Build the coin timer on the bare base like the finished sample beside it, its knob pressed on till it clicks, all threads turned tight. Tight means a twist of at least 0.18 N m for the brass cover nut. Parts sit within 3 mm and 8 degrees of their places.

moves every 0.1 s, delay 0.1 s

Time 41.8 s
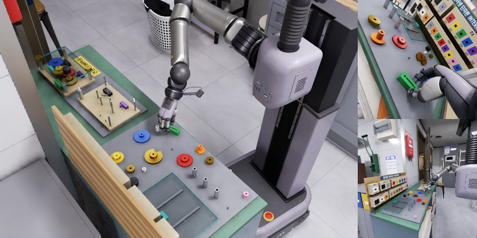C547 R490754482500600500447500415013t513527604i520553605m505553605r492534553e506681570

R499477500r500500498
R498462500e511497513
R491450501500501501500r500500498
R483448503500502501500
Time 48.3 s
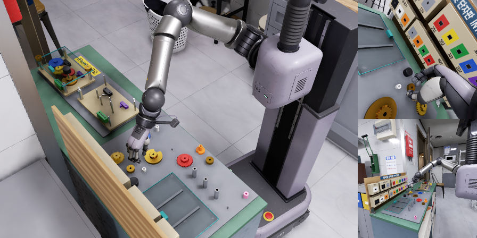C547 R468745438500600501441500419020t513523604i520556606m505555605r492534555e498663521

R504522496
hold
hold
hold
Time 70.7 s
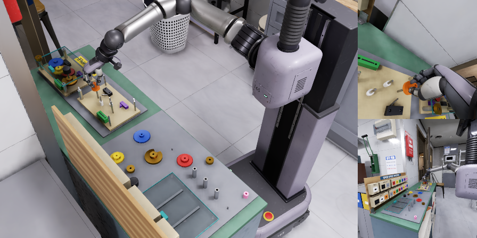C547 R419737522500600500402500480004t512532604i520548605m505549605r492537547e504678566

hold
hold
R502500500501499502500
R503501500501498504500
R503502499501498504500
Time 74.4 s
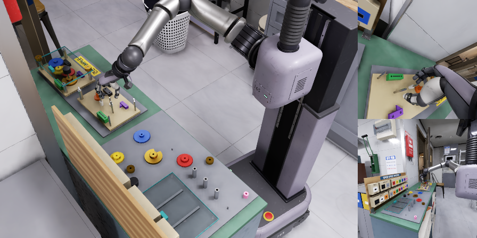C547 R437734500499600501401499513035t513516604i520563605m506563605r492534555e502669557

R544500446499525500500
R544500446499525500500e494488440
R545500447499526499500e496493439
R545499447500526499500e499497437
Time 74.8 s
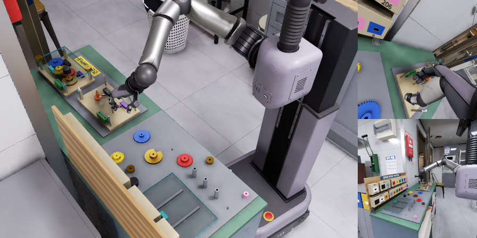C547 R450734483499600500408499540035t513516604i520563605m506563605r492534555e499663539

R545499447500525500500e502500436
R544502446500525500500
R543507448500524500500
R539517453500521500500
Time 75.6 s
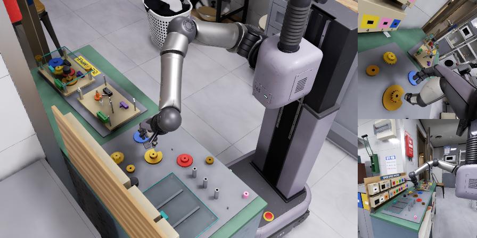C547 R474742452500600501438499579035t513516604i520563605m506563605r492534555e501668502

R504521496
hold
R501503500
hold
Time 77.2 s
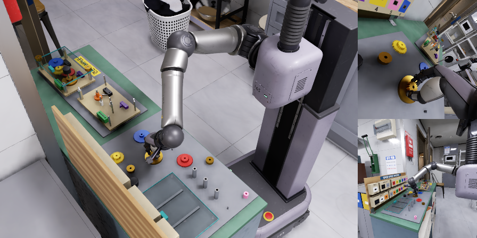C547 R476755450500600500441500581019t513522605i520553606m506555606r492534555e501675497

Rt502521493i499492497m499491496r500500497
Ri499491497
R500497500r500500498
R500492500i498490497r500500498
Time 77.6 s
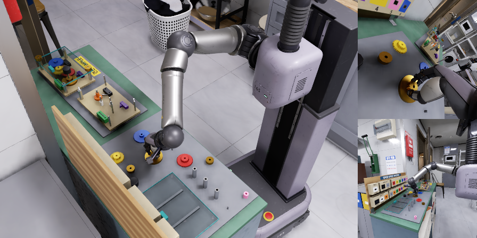C547 R476755450500600500441500581015t513525604i521552605m505554605r492534553e501675497

R500476501r500500498
R500460502500499500500r500500498e502479512
R496448507500495500500e501473521
R490445514500490500500r500500498
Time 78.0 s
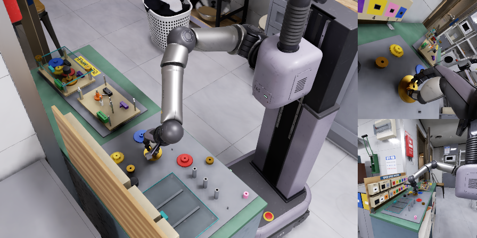C547 R476748451500600500440500580015t513525604i520552605m505554605r492534550e501672498

R482453524500485500500
R477464531500480500500
R473478536500477500500r500501499e494484551
R472488537501476500500e493492552
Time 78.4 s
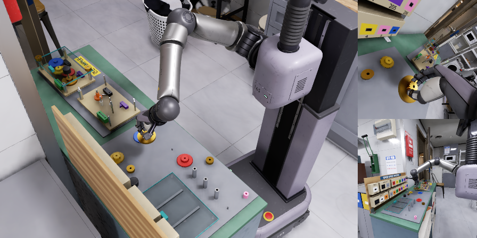C547 R470734458500600499428501569015t513525604i520552605m505554605r492534549e501663509

R471495538501476500500
R471497537501476501500
R471498537500475501500r500501499
R472498537500475500500
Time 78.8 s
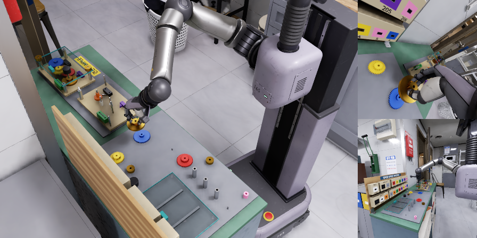C547 R461732470500600500412500548015t513525604i520552605m505554605r492535548e499661525

R471499538500475500500e502510555
R471499538500475500500e503514554
R471499538500476500500
R471498537500476501500
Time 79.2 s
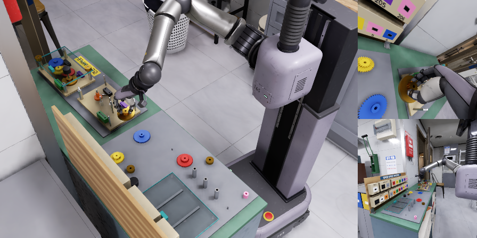C547 R451732482501600500403501522015t513525604i520552605m505554605r492536547e500663542

R471498537500476501500
R471499537500475501500
R472503536500476500500
R475506533500478501500
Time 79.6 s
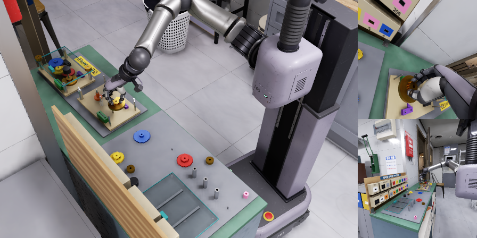C547 R442732494500600500400500496015t513525604i520552605m505554605r492536547e502668557

R483508523500485501500
R491506513
Rt501518494i498489496
R500501501501499500500
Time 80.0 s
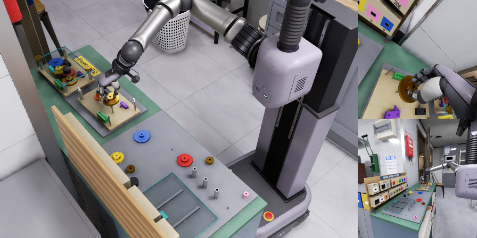C547 R436735501500600500402500480015t512525604i520552605m505554605r492536547e505673565

hold
hold
R501498499
hold
hold
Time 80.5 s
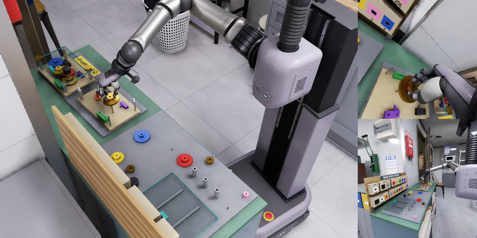C547 R436735502500600500402500479015t512525604i520552605m505554605r492536547e504673565

hold
hold
R501498499
hold
Rt503518494
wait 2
R501499499499504501500
R502500499499508501500e499502499
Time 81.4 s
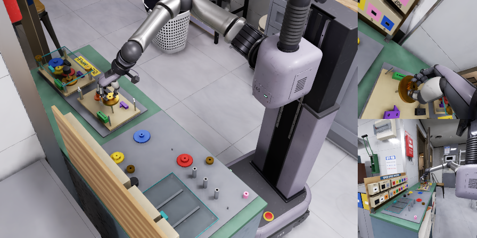C547 R436735501500600500402500479015t512525604i520552605m505554605r492536547e504673564

R502501499499508501500
R501502499
R501503499
R501504499
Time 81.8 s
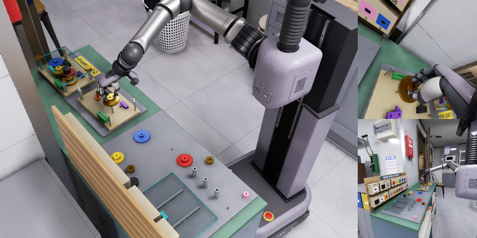C547 R436736501499600499401499487015t512525604i520552605m505554605r492536547e504674564

R501509500
R501514500
R501519500
R501521499
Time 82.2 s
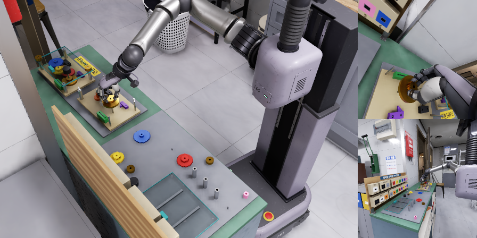C547 R436738501499600499401499487015t512525604i520552605m505554605r492536547e503674563

R501521499
R502521499t504518494i497488496m501492497
R501521500
R501520500
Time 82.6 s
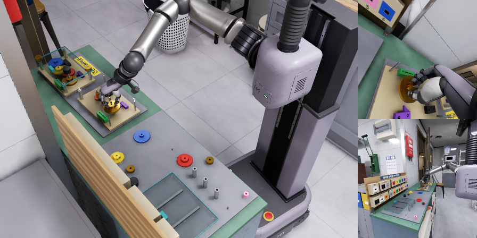C547 R436745501499600499401499487015t512525604i520552605m505554605r492536547e502676562

R501516499
R501510499
hold
hold
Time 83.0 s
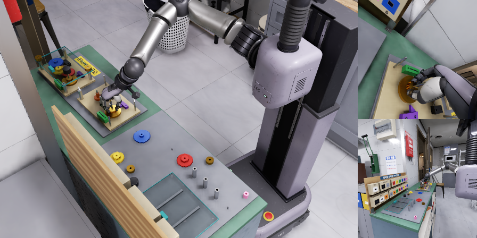C547 R436751501499600499401499487016t513525604i519552605m506554605r492536547e501677561

hold
hold
R502499500500495500500
R502499500500491500500
hold
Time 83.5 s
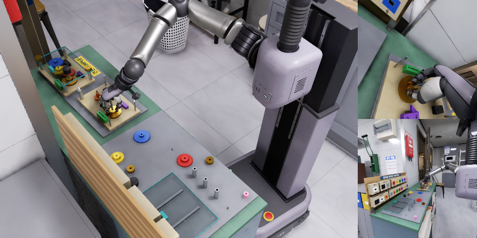C547 R436752501499600499401499486016t513525604i519552605m506554605r492536547e501677561

R501499500500495501500
Rt501518494i499489496
hold
hold
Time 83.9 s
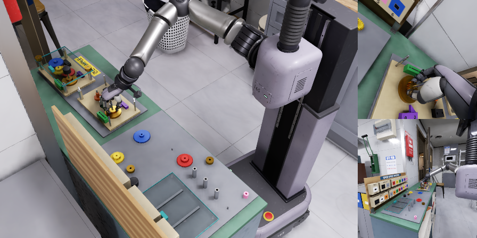C547 R436752501498600499402498479016t514525604i520552605m506554605r492536547e501678562

hold
Rt500510497i499494498m500496498
R501498499t501500500i499500500m500499500
Rt500498500i500502500m500501500
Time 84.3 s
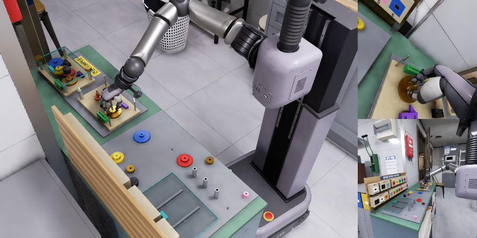C547 R436752501498600499402498479018t513523604i520553606m506555605r492536547e501678562

Rt500497500i500503500m500503500
Rt500497500i500503500m500504500
R501494499t500493500i500509500m500508500r500499502
R501478500r500499504
R502461499m499504500r500499504e508493510
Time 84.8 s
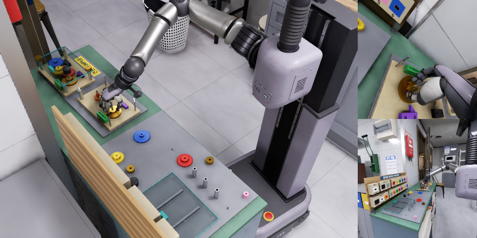C547 R436751501498600499402498479029t513518604i520560606m506561605r492535548e502677562

R509451493r500499505
R520452485500500499500r500499505
R535465473
R547480463501499499500
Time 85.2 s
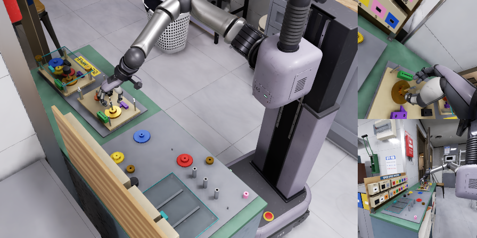C547 R438739500498600499402498479035t513515604i520563606m505563605r492534553e504675564

R556492456
R559497453e494483476
R561499452
R561500452500499499500
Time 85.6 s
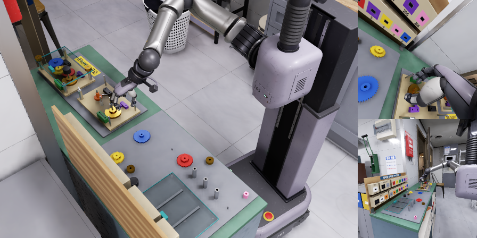C547 R453734487499600500402499478035t513515604i520563606m505563605r492534555e504669560

R561500452
R561500452
R562500452e496482447
R562500452e498484443
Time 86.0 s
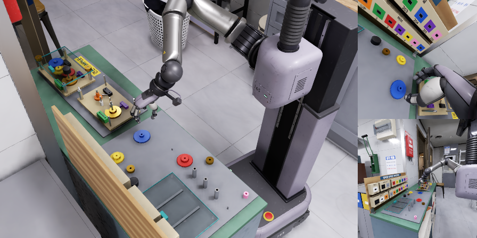C547 R475734470500600500403499477035t513515604i520563606m505563605r492534555e501661543

R561502453e500487440
R559506454500499500500e503491437
R552517459
R544529466
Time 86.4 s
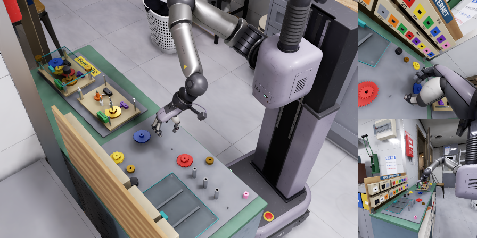C547 R491735456500600500403499477035t513515604i520563606m505563605r492534555e501657529

R532540476
R521544485
R511535492
R505522497
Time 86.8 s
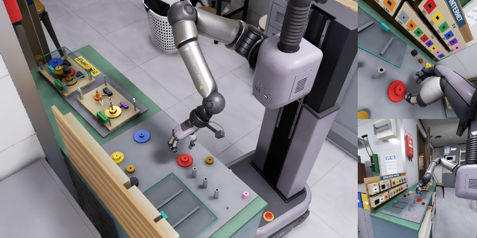C547 R502745447499600500403499477035t513515604i520563606m505563605r492534555e501660512

R502510499
hold
hold
hold
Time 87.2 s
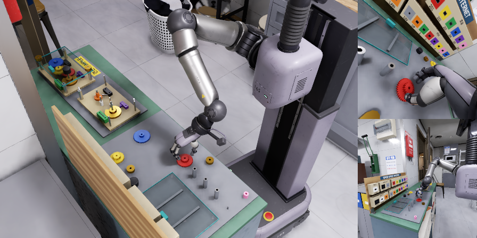C547 R503751446500600500403499477035t513515604i520563606m505563605r492534555e501663508

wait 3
R500500500
hold
hold
R501507500
R501512500t500504500i500495500m500496500e496510497
R501513500t500505500i500494500m500495500
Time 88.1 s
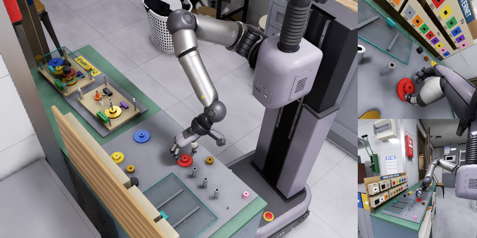C547 R503752446500600500403500477035t513515604i520563606m505563605r492534555e501664508

R500510500i500494500m500495500
R500506500500500499500t499504500i500494500m500495500
Rt499504500i500494500m500495500
Ri500494500m500495500
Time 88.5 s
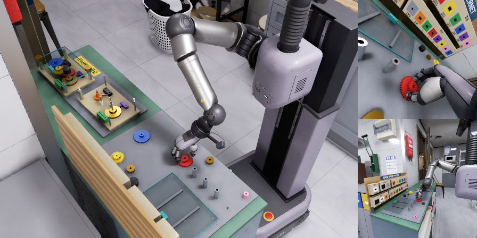C547 R503755446500600500403500477023t513521604i520556606m505557605r492534555e500666507

Rt500504500i500497500m500495500
Rt500499500i500499499m500494500
Rt500502499i499496499m500498499
Rt501508498i499493498m500497498r500500499
Rt502514496i499492498m500496497r500500497
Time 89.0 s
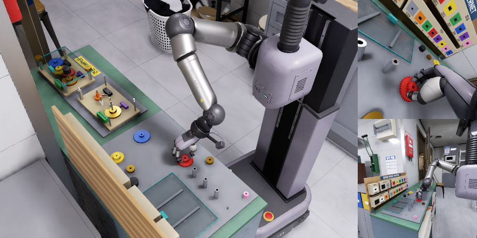C547 R503755446500600500403500477018t512522604i520553606m505552606r492534555e500667507

R501498500t501513497i499493498m500496498
R501492500
R500476501r500500498
R497459503500499501500r500500498
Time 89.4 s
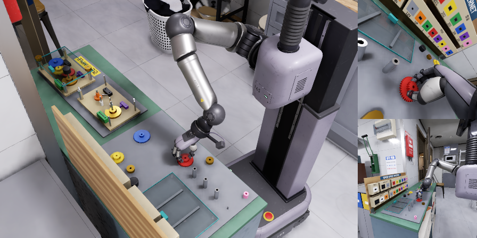C547 R503755446501600500403501477016t512523604i521552606m505552605r492534553e500666507

R490448510500497501500r500500498
R481446518500494500500r500500498e503476551
R469455529500491500500t502512497i498493498m500495498r500500498e500486566
R459467538500489500500e498498575
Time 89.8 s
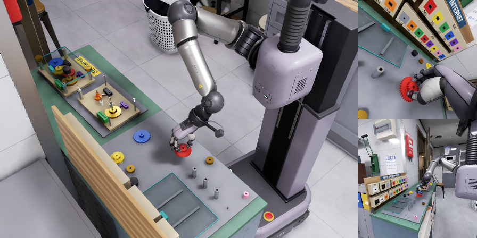C547 R500741449500600500403500474016t512523604i521552606m505552605r492534550e501658517

R452481545500487500500e499510579
R448490548500486500500r500501499e502519579
R446497549501485500500e505526576
R445499550501484501500
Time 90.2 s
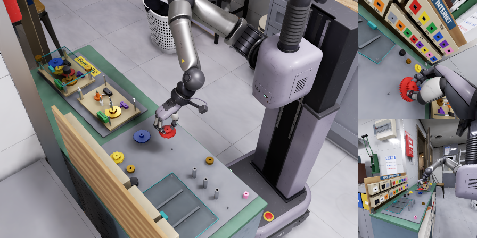C547 R486733462500600500408500462016t513523604i520553606m505552605r492534549e501659541

R445500550501484501500
R445500551500485501500t500512497r500501499
R445500550500485501500
R444499551500485501500
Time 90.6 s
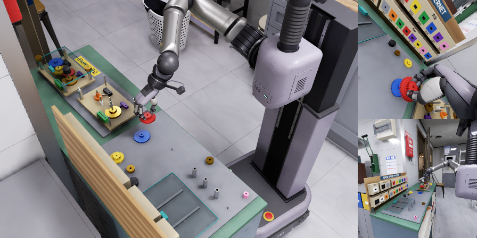C547 R469733478500600500415500447016t513523604i520553606m505552605r492535548e505669562

R444499550500484501500
R444499551501484501500e507524519
R444499550501484501500e503519511
R446502549501485501500
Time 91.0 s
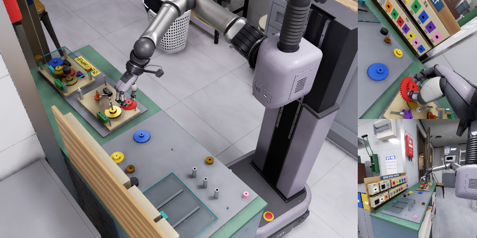C547 R451733494500600500425500434016t512523604i520552606m505552605r492536547e509677572

R454512542500487501500
R464522533500490501500
R478522520500493501500
R489516510
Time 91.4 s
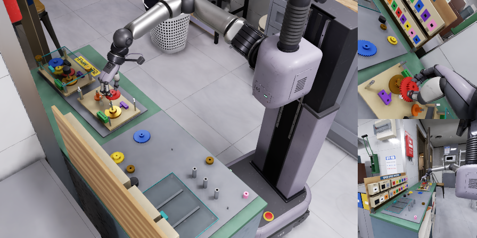C547 R436736509500600500436500423016t512523604i520552606m505552605r492536547e508681572

hold
hold
hold
hold
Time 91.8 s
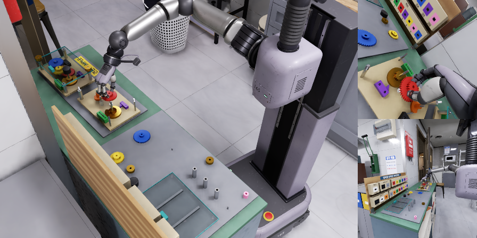C547 R433740511500600500438500421016t512523604i520552606m505552605r492536547e506683571

R500500499499503498500
R500501498497505496500
R500502498497505496500
R501503499
R501503499
